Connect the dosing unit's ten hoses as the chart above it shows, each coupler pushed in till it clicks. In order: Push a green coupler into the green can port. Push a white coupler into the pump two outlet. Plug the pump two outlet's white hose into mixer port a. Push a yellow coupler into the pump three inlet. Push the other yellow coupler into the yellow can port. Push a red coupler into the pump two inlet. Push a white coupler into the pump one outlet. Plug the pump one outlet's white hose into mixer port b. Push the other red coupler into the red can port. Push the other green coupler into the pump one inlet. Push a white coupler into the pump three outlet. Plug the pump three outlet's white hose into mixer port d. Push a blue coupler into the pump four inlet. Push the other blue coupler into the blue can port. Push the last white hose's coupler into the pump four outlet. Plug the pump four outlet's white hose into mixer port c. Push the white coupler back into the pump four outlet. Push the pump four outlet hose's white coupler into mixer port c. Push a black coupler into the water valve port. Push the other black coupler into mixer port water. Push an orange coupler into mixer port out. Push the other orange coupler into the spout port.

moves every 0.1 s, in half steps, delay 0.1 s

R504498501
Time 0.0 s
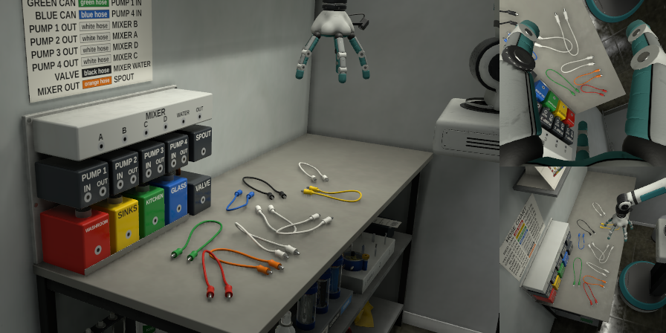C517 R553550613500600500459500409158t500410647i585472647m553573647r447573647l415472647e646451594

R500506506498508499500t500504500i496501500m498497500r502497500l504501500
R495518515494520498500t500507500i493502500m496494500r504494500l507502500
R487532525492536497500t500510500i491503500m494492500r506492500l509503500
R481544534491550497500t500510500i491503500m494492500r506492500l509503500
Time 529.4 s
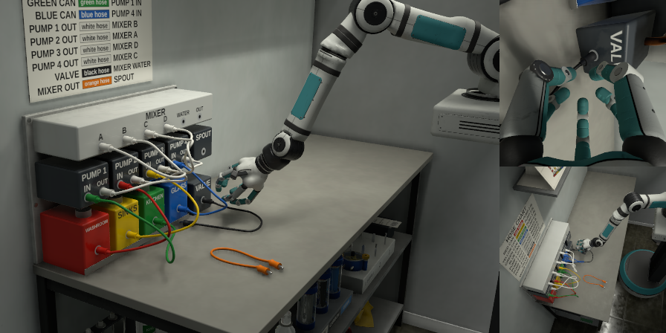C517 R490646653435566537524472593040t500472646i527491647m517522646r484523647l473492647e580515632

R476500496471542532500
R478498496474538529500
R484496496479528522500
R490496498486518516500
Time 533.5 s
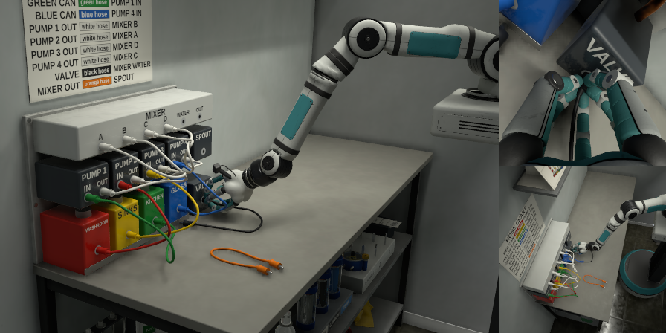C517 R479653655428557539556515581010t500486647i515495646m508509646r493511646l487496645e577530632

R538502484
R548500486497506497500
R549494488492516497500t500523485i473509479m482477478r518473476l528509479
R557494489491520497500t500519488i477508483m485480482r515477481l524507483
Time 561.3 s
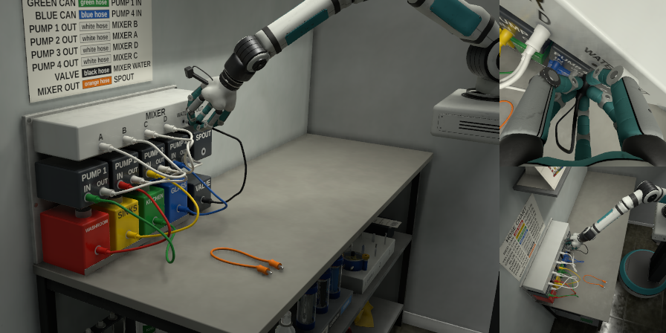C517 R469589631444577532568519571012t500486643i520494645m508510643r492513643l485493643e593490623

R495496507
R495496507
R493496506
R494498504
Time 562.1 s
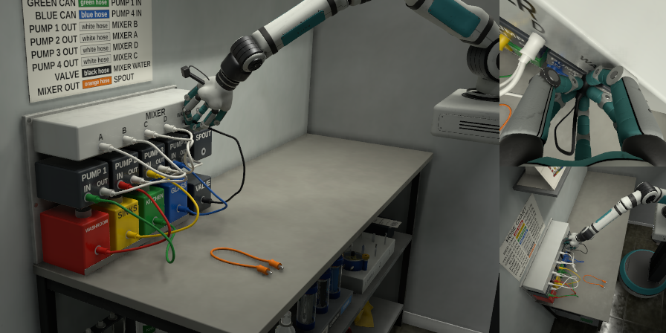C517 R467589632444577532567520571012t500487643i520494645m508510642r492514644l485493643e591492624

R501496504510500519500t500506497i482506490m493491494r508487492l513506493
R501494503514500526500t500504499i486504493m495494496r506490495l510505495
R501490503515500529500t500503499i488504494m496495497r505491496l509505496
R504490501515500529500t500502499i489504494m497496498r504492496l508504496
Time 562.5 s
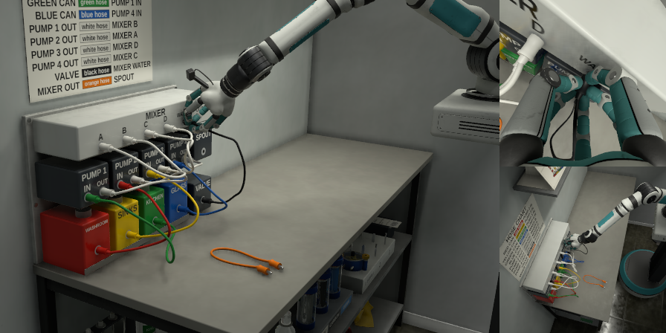C517 R466589632435566537565523573013t500486644i519493646m507510643r491514645l484494644e592491623

R501492503514500531500i492503496
R499498504516500531500t500501500i498501500m498498499l509503496
R497496503516500531500i499501500m499498499r505492496l509503496
R495496502513500528500
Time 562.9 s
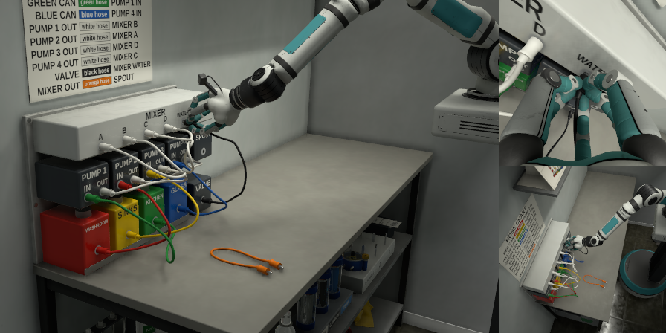C517 R467589632423546543559527576012t500487643i511496643m507509643r490515646l482493646e592492620

R494494504508500518500l509504496
hold
hold
hold
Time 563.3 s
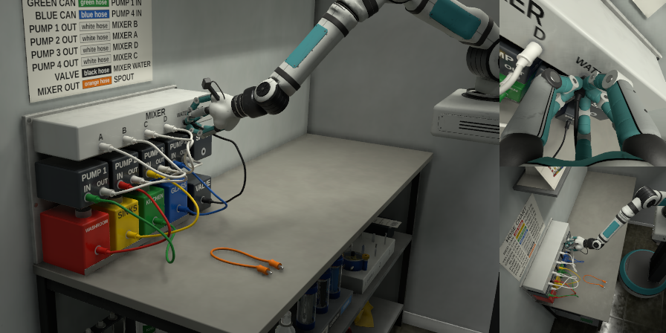C517 R466589632419537545556529578012t500487644i511496643m507509643r492516646l483492646e590495619

hold
R499494504499498502500t500505497i493503496m495493495r506486492l514508492
R502496507500492500500t500513492i482506487m489484487r513477483l525511483
R501496509500488500500t500519487i475508480m484478479r518470474l532514474
R498496510i477508480m484478479
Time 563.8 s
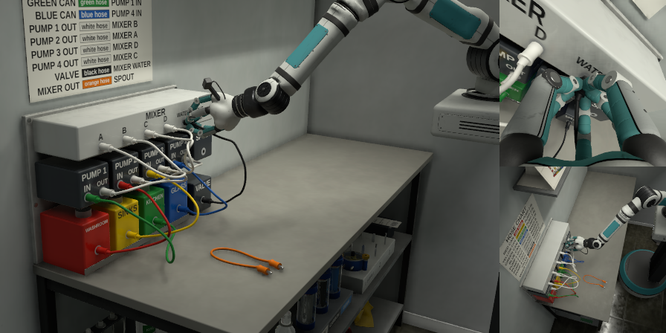C517 R466589632417537543554529579009t500489643i509497642m506508642r493515645l485492645e590494620

R493496508t500518487l531515474
R491496507
R488494510
R485494512
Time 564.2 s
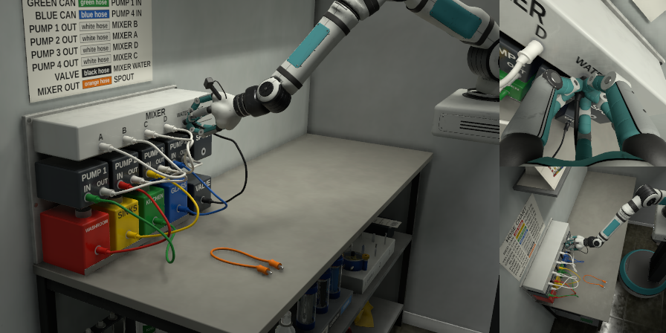C517 R466589633416537540551529581008t500490642i508497641m505508642r494515645l485491645e590494621

R483494511
R483494513
R488494510
R490496511
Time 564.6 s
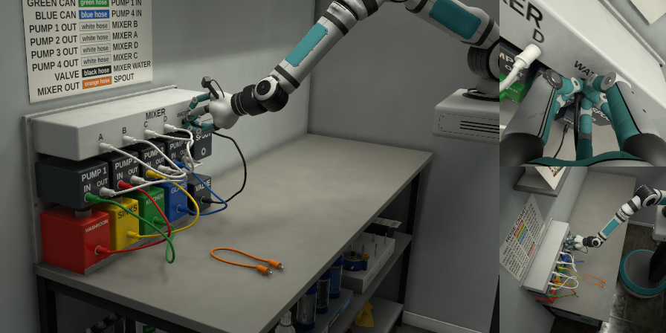C517 R464588633416537540551529581007t500490642i507498640m505509642r497514644l486491645e590495621

hold
hold
R499496504t500515489i480506484m486479481r514474478l529514477
R506496500500500500500t500505496i492502494m494490492r507484489l517510488
R509496499t500490502i510497503m505506501r495501499l498503498
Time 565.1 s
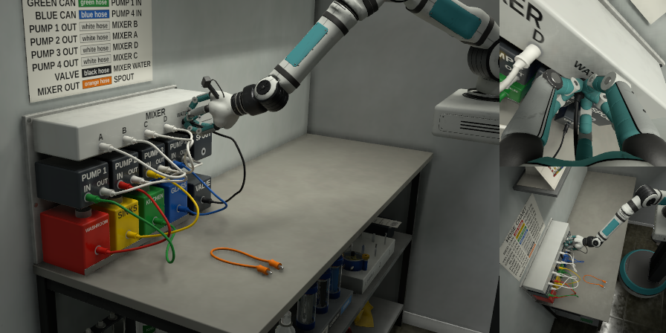C517 R464588633416537540551529581007t500490642i507498640m505508642r497514644l486491645e590495621

Rt500483505i519494506m511514505r487508503l488500502
Rt500484505m510514505r488510503l487500502
R509498499r488509503l488501502
Rt500497500r492505501l495501500
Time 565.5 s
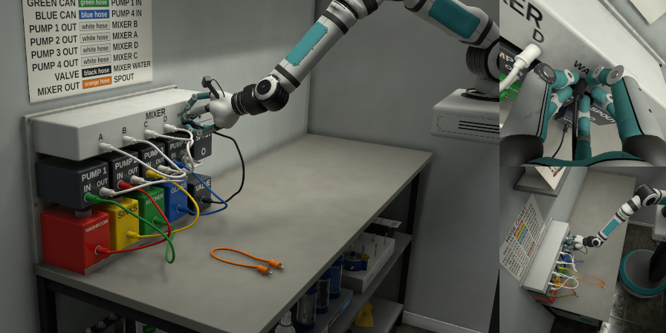C517 R465588633416537540551529581032t500475646i522493645m514518645r488520646l477491646e590494621

Rr496501500l500501500
Rr499499500
hold
R504494501500498500500t500501500i499500500m499499500r501499500l501500500
R516480497505490493500t500504500i497501500m498498500r503496500l504501500
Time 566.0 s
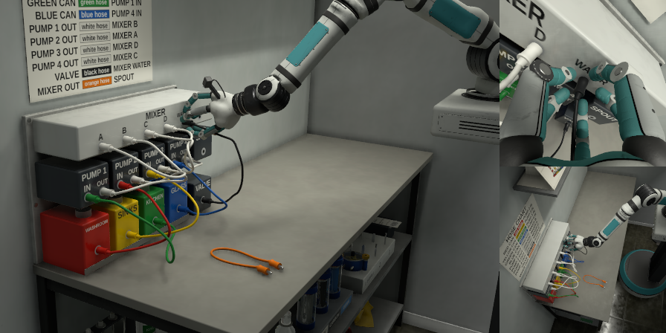C517 R465588633416537540551529581042t500472646i526491646m516522646r481524647l473492647e591494621

R529464491509482486500t500501500i499500500m499499500r502499499l502500500
R544450484516470480500t500507497i490503495m494491495r508491495l511503495
R550444480524462475500t500501500i499500500m500499500r502499500l501500500
R547458477533456474500t500502499i497501499m498498499r502498499l503501499
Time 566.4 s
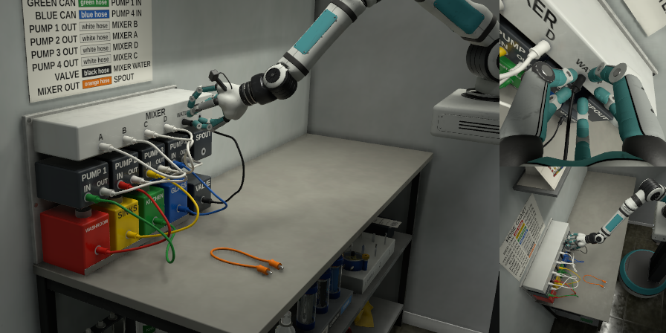C517 R470582630415543531541518589033t500475646i523492645m514519645r485521645l477493646e597484623

R542482473537454475500t500507497i490503495m494492495r506492495l510503495
R538506467537452475500t500499501i502500501m501502501r499501501l498499501
R539520459535450474500t500500501i499501500m499499500r501498500l501500500
R547536447526450471500t500495503i507498504m504506504r496505504l493498504
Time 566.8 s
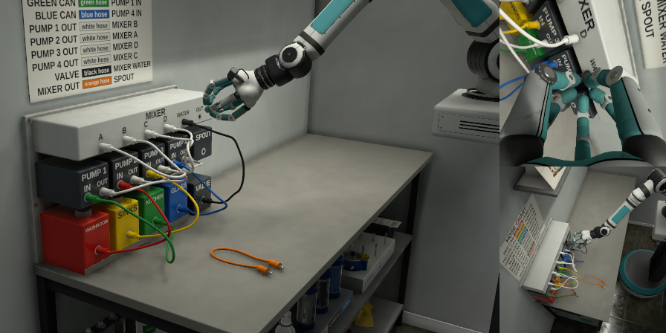C517 R480578623417553514509488599021t500480644i516495643m510514643r489515643l484495643e606474625

R555546437516454468500
R559556432500462464500
R558564430488470462500
R556570433487474461500
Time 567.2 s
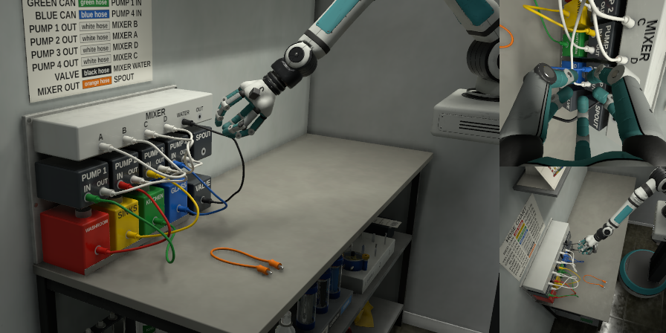C517 R491588609430571495471478593032t500476647i522493646m514519646r486520646l478493646e608473625

R553574436488470462500
R544572444498458470500
R536566454508446477500
R531558462514440486500
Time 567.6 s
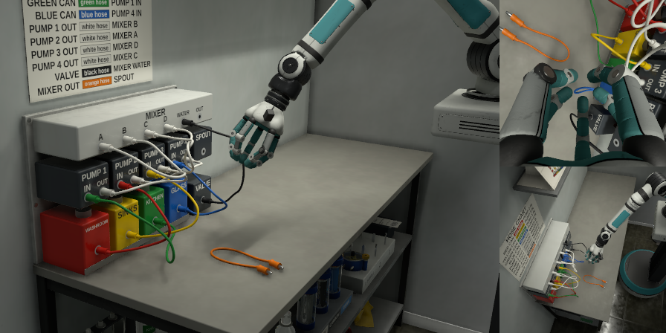C517 R502605594455586476445494583033t500476647i523493646m514520646r486520647l477493647e602479622

R526550469516438491500
R523548472515436495500
R522548474513436494500
R526556469512436491500
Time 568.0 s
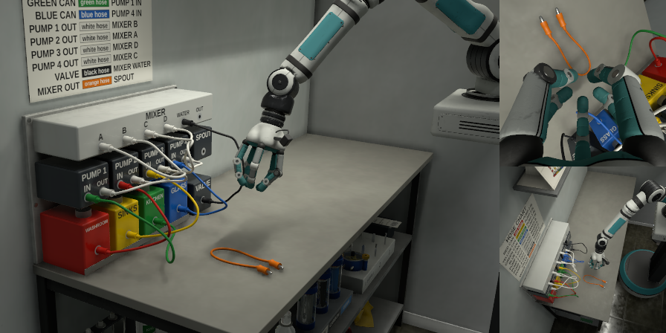C517 R508618587476592471412492547033t500476647i523493646m514520646r486520647l477493647e595488620

R529566462509436488500
R532574459505436485500
R532574459504438484500
R531570460503444486500
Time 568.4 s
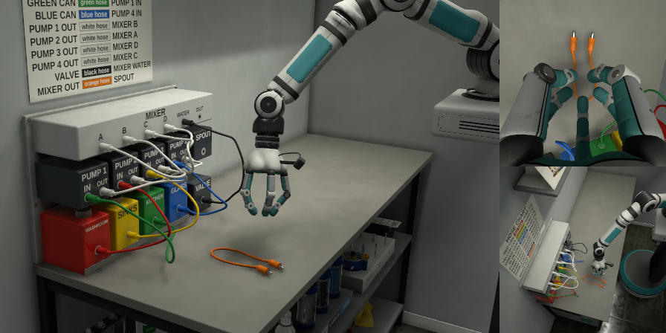C517 R514633578499596471400499499033t500476647i523493646m514520646r486520647l477493647e587502615

R528562465502450488500
R522546474501460492500
R517530483499474496500
R510512491499486497500
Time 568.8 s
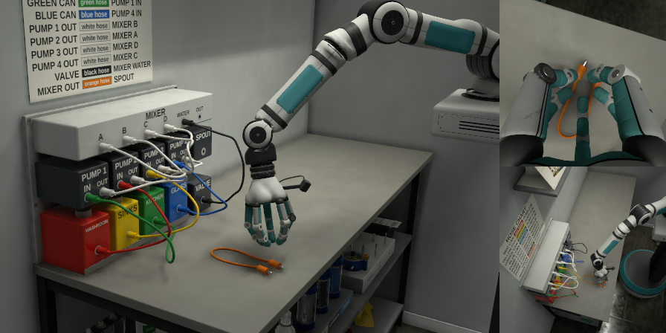C517 R520647571519595476408509461033t500476647i523493646m514520646r486520647l477493647e583520609

R505502498
hold
hold
R502516501500502500500
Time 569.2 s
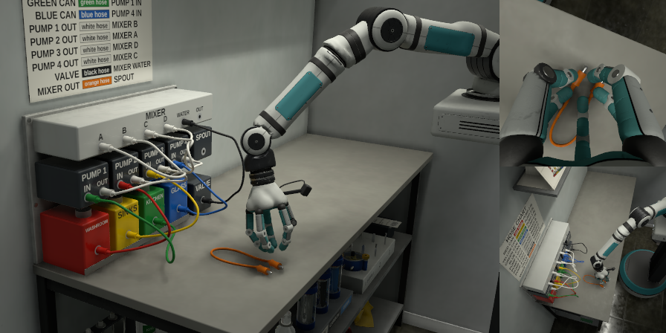C517 R521649570522595477411510456033t500476647i523493646m514520646r486520647l477493647e582523608

R502534501
R504542501500502500500
R502538501
R502534501
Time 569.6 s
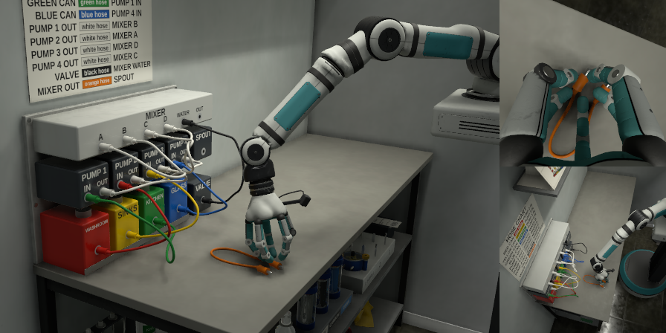C517 R521656570522595477410510457033t500476647i523493646m514520646r486520647l477493647e581528607

R504526501
R506518502
R506516500t500504500m498497500r500499501l501502501
Rt500505500i499500500m498496500r500498502l501502502
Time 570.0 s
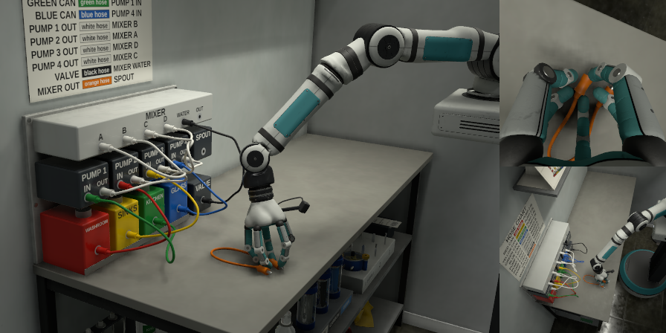C517 R521659570521595477410509457031t500476647i525492647m514520646r488518645l481492645e581532607

hold
Rt500502498i494502498m498497498r499500500l499502500
Rt500506496i486504494m494492494r503495496l506504496
Rt500511493i479506489m490487490r506489492l512506492
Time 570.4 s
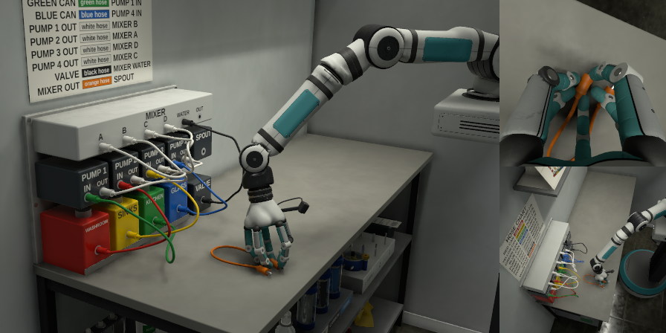C517 R521660570521595477410510457021t500481646i527492647m511515645r490515644l484493644e581533607

R506510502495500496500t500506497i484504493m495493495r504494496l507504496
R504508506487500489500t500503499m497496498
R502506507481500482500t500503498i484504493l507504496
R499502508478500479500t500504497i482504492m496494496r503493496l508504496
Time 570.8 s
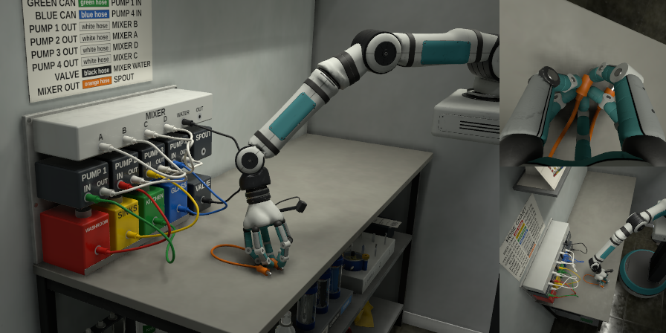C517 R521660570527592470411512456015t500484644i526493646m509512643r492514643l485494643e580536609

R502500507481500482500t500505497i483504492m494493495r503493496
Rt500506497i486503494m494492494r503492496l508504496
R504488501i485503493m493491493
R506466500t500507496i483504492m492491492r504491495l509505495
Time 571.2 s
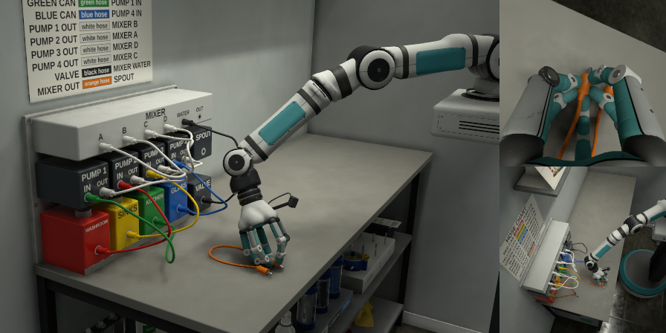C517 R520660570536585461412516455014t500485643i522494645m509512643r493513642l486494642e579546614

R504452501t500508496i483504491m492490492r505490494l511506493
R504452501l512506493
R504466501i483503491
R502484501
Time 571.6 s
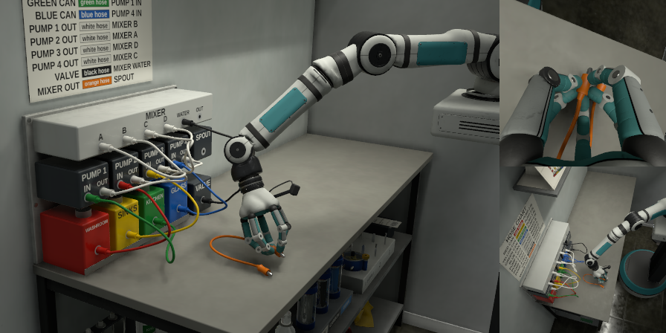C517 R521651570535585461412516455013t500485644i522495645m508511643r492513642l486495643e579538614

hold
Rm492490492
R504496501
hold
